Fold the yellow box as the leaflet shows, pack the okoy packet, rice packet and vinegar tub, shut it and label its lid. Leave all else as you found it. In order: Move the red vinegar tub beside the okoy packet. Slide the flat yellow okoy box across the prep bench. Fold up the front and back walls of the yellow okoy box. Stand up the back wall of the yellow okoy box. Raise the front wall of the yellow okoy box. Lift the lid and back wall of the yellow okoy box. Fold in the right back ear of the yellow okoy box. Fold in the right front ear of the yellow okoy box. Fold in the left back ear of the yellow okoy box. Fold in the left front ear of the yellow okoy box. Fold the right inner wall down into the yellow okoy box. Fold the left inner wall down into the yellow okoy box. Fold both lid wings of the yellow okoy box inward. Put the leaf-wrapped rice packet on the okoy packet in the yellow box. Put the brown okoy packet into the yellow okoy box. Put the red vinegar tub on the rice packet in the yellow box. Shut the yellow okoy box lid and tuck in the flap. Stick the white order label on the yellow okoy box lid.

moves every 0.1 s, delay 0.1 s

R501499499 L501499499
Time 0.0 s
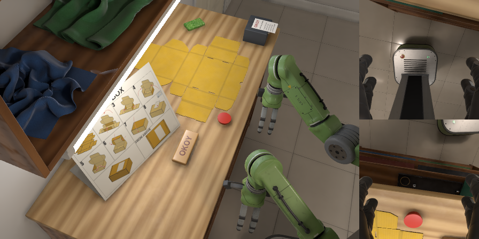C553 R584758442500600500479500402126t518426647i518574647m482574647r482426647e630723387 L555758352500600500521500598126t518574647i518426647m482426647r482574647e603720297

B500498500
B499493498
B497485496
B495477494
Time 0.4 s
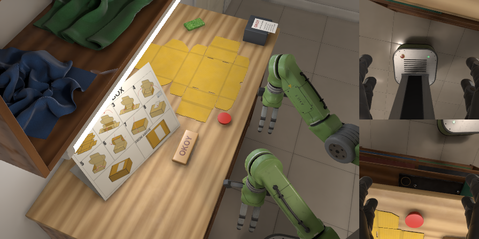C553 R586757444500600500478500402126t518426647i518574647m482574647r482426647e632723390 L556758355500600500522500598126t518574647i518426647m482426647r482574647e604719300

B494469493
B492462491
B491456490
L501500501 B490451488
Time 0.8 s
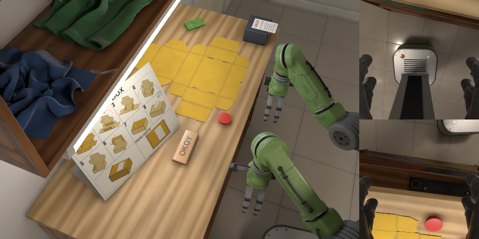C553 R595758460500600500476500403126t518426647i518574647m482574647r482426647e640723404 L564758372500600500524500597126t518574647i518426647m482426647r482574647e610719315

B489447487
B488443486
B487439486
B487436485
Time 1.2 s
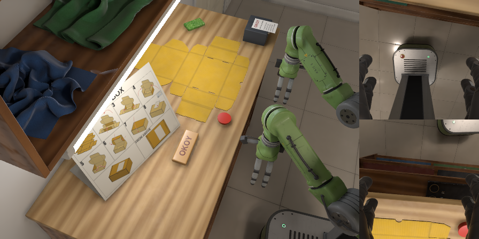C553 R611758484500600500472500404126t518426647i518574647m482574647r482426647e653723426 L575758397500600500528500596126t518574647i518426647m482426647r482574647e620719339

B487435484
B487435484
B487435485
B487437485
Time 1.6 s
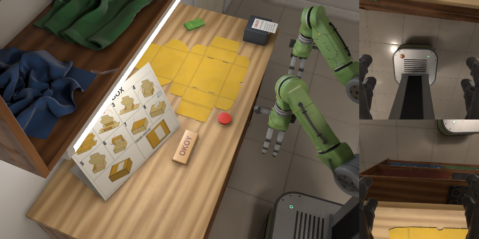C553 R630758512500600500468500405126t518426647i518574647m482574647r482426647e669723451 L591758426500600500532500595126t518574647i518426647m482426647r482574647e632719365

B487440485
B488443486
B489447487
B490452489
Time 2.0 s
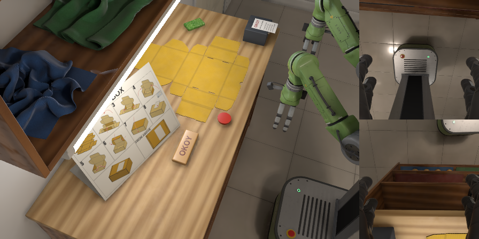C553 R648758535500600500464500407126t518426647i518574647m482574647r482426647e685723473 L605758451500600500536500593126t518574647i518426647m482426647r482574647e644719388

B491458490
B493464492
B495471493
B496479495
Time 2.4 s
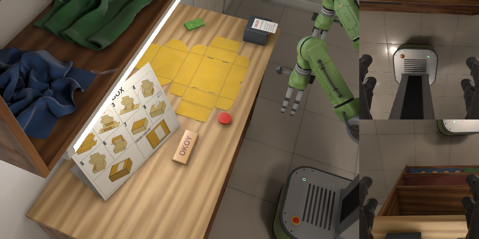C553 R660758549500600500461500408126t518426647i518574647m482574647r482426647e695723486 L615758466500600500539500592126t518574647i518426647m482426647r482574647e652719403

B497486496
hold
hold
hold
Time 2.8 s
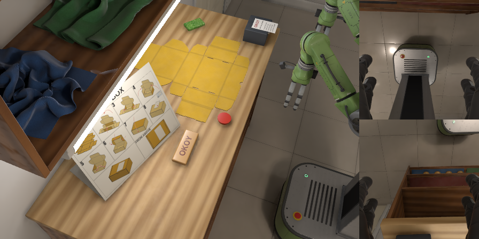C553 R663758552500600500461500408126t518426647i518574647m482574647r482426647e697723489 L617758470500600500539500592126t518574647i518426647m482426647r482574647e654719406

hold
hold
hold
Lt500501499i500499499m500499499r500501499
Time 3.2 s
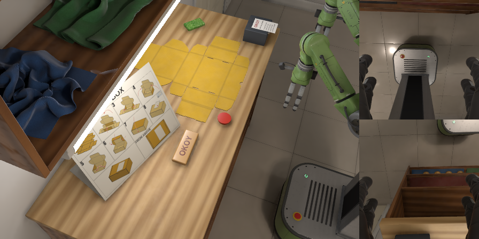C553 R662758552500600500461500408126t518426647i518574647m482574647r482426647e697723489 L617758469500600500539500592126t518574647i518426647m482426647r482574647e654719406

Lt500508496i500492496m500492496r500508496
Lt500517489i500482490m500482490r500518490
Lt500523484i500476485m500476485r500524485
Lt500520485i500480486m500480486r500520486
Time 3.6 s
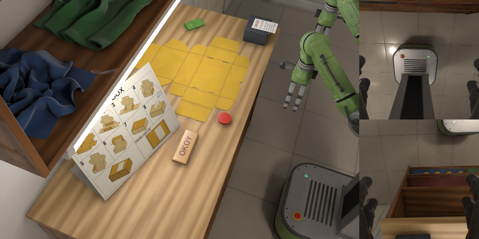C553 R662758552500600500461500408126t518426647i518574647m482574647r482426647e697723489 L617758469500600500539500592126t518591636i518410638m482410638r482590638e654719406

Lt500510491
hold
hold
hold
R505496510507493494500t500505500i500495500m500495500r500505500 L480497497499496509500t500495504i500506504m500506504r500494504
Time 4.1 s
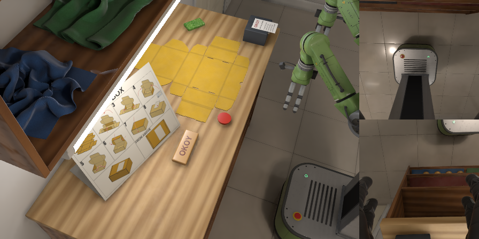C553 R662758552500600500461500408126t518426647i518574647m482574647r482426647e697723489 L617758470500600500539500592126t518601627i518399629m482399629r482601629e654719406

R510492522515485486500t500510500i500490500m500490500r500510500 L458494495499491520500t500490509i500512508m500512508r500488508
R511483536522477480500t500511500i500489500m500489500r500511500 L439485495500486530500t500488509i500513508m500513508r500487508
R508474544527473476500t500509500i500489500m500489500r500511500 L428476496502484536500t500488509i500511507m500511507r500489507
R501463548530472474500t500507500i500489500m500489500r500511500 L425464498505484539500t500488508i500509506m500509506r500491506
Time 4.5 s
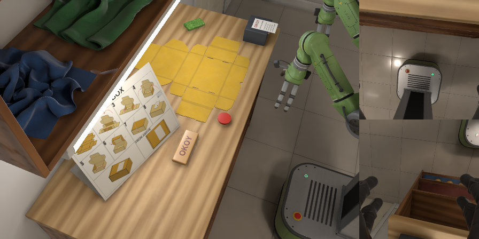C553 R666753564518595524487527405109t518437647i518562647m482562647r482438647e694725491 L597754468470595497524510597126t518590636i518411637m482411637r482589637e652723409

R494453547531472474500t500505500i500489500m500489500r500511500 L428455500508485541500t500490507i500512508m500512508r500488508
R485443544531472475500t500505500i500489500m500489500r500511500 L434446502511488541500t500490506i500512507m500512507r500488507
R477436539532473475500t500506500i500489500m500489500r500511500 L440439504513491541500t500492504i500513505m500513505r500487505
R469429531533474475500t500508500i500489500m500489500r500511500 L447433505515494540500t500493502i500513502m500513502r500487502
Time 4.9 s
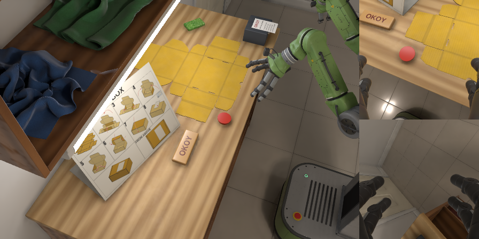C553 R663732585529566569538559428088t518445647i518549647m482549647r482451647e690728492 L566734469425567496499505600126t518576645i518424645m482424645r482576645e648729414

R464425524534476475500t500509500i500489500m500489500r500511500e491512500 L454429507516497539500t500494501i500511501m500511501r500489501e497507503
R460423516534477476500t500509500i500489500m500489500r500511500 L462426508517500537500t500495500i500511500m500511500r500489500
R457422507534478476500t500509500i500488500m500488500r500512500 L469426509517504536500t500494500i500511500m500511500r500489500
R456423498534479475500t500508500i500488500m500488500r500512500 L477427509516507534500t500491500i500511500m500511500r500489500
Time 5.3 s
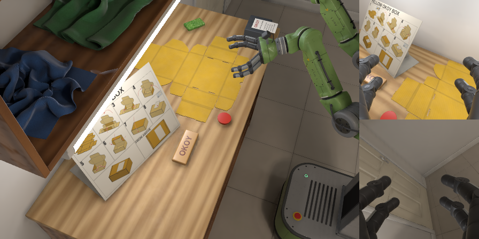C553 R647701596516518597576560476063t518456647i518535647m482536647r482464647e686730492 L547704473402521503499480598113t518568647i518439647m482439647r482561647e645730416

R455425490534481475500t500510500i500487500m500487500r500513500 L484431510514510532500t500490500i500511500m500511500r500489500
R454430481534483475500t500512499i500487499m500487499r500513499 L490435511513514530500t500490500i500511500m500511500r500489500
R455435475534484475500t500512499i500487499m500487499r500513499 L495439511511516529500t500491500i500504500m500504500r500496500
R457441468535487475500t500512500i500494500m500494500r500506500 L499442506509515528500t500491500i500504500m500504500r500496500
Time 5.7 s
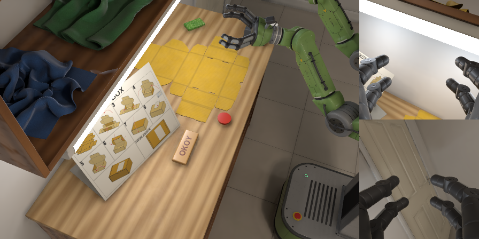C553 R627670591489472595594529519035t518469647i518520647m482520647r482480647e684731493 L540675478404476517525466591087t518555647i518453647m482453647r482547647e640732417

R460446463536489475500t500511500i500495500m500495500r500505500 L502444502507515527500t500491500
R461456459535490474500t500511500 L506452503504517525500t500499500i500508499m500508499r500492499
R461466457535491474500t500503499i500492498m500492498r500508498 L509462507500519522500t500487499i500526496m500526496r500474496
R461478455535492473500t500513495i500477490m500477490r500523490 L511474512496520517500t500498500i500499500m500499500r500501500
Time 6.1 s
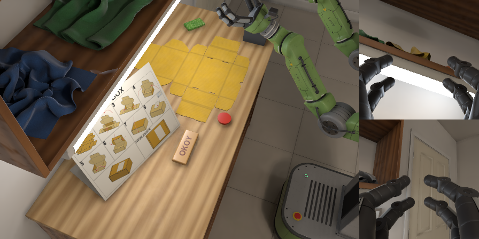C553 R609649576460441570592480535014t518484646i518514647m482514647r482486647e684730493 L542653482425444533555473579073t518547647i518459646m482459646r482541646e634732416

R462489456533493472500t500503500i500501500m500501500r500499500 L510484515493521514500t500499500
R465500458531493472500t500509497i500492496m500491496r500509496 L509497516489521509500
R467509461529494473500t500498502i500510504m500507502r500493502 L507507516486520504500
R468520462528494472500i500508503 L506519517483520499500
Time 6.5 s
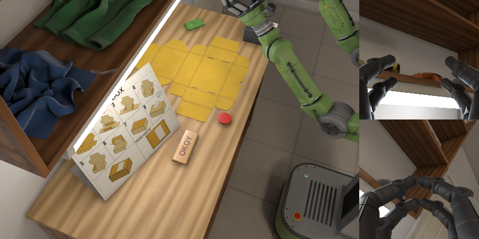C553 R592645558431438537572434523000t518491644i518504643m482506644r482494644e686726493 L546648489447439559578492562071t518544647i518457647m482457647r482544647e633721410

R468530463528493470500e501495501 L503530519480520494500e499468488
R470542465528493468500m500503501e497498504 L500543517476518489500e496479491
R474550468528492467500r500499501e495499505 L497553514473516485500e493487494
R480558471528492465500e497500504 L496562507471512480500e492493495
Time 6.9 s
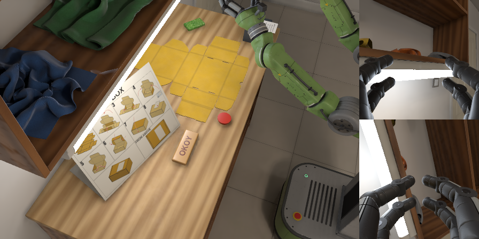C553 R579660542408463510536407495010t518487646i518513646m482513646r482487646e685725493 L547663498461464585591498541072t518544647i518456647m482456647r482544647e632712406

R487562473527492465500e495497504 L496565501470508477500e491498498
R495565476526491465500e495496503 L497568492470503475500e490501500
R502566479526491465500 L497570485469499473500e490499501
R509565483526490465500e492496502 L499569477468495472500e492495502
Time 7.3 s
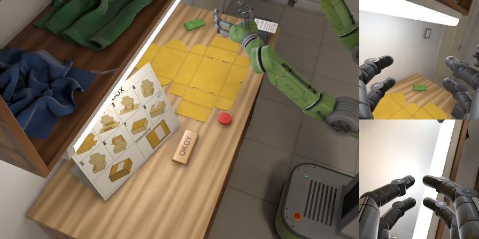C553 R573688531401511494493408461010t518487646i518513646m482513646r482487647e685724494 L545693497466514593592483536072t518544647i518456647m482456647r482544647e629712405

R516564486526490464500e491497502 L501567469468491473500e493494503
R523561491525489464500e490496500 L502562461467486474500e494494504
R529554494525489465500e490495499 L503556454467483476500e494492506
R534547498526489465500e490495497 L505547447466479479500e495493507
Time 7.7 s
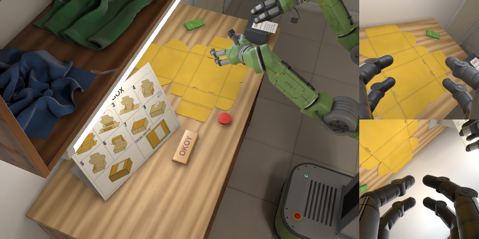C553 R581716526420559494462441429010t518487646i518513646m482513646r482487647e682723493 L545721483469565570575472559072t518544647i518456647m482456647r482544647e628710406

R538539502526489465500e493497498 L506538442466476483500e497491508
R536527505523489469500e489496496 L506524444469477488500e496492508
R530517506519491475500e492498499 L506514452475480492500e497493507
R519509504512495484500 L504506470484487496500e498495506
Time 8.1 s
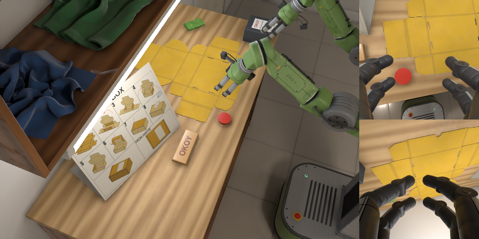C553 R597731528453588510459489410010t518487646i518513646m482513646r482487647e679723491 L547737459471592524547492588073t518544647i518456647m482456647r482544647e627708408

R509503502505498492500 L502501488492494499500
hold
R501499499
hold
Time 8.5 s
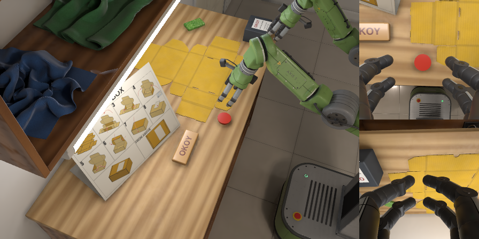C553 R600733529463591516461500408010t518487646i518513646m482513646r482487647e678722491 L547738453471595512539501592073t518544647i518456647m482456647r482544647e627707409

hold
L502499500
R501499498
hold
hold
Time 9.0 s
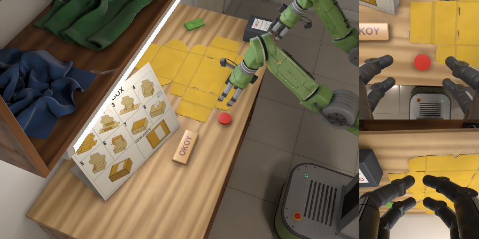C553 R600733529463592515461500408010t518487646i518513646m482513646r482487647e679722491 L547738453471595512539501592073t518544647i518456647m482456647r482544647e627707409

hold
R501503499e500503500 L502503499e498504501
R501510499e501509499 L502510499e498510500
R501518499e502515499 L501518499e500515500
R501517499e500517500 L500518499e499515500
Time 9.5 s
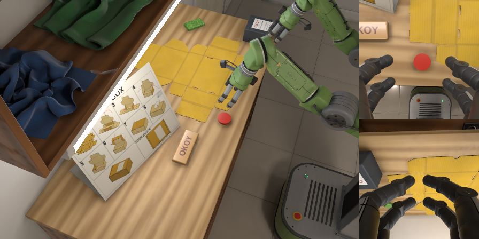C553 R600737529463592515461500408010t518487646i518513646m482513646r482487647e679725490 L548742453471595512539501592073t518544647i518456647m482456647r482544647e627711409

R501516499e500517500 L501516499e499515500
R500514500e499515500 L501514500e498515501
R501510500e498512501 L501510500e497513501
Re497507501 Le497507501
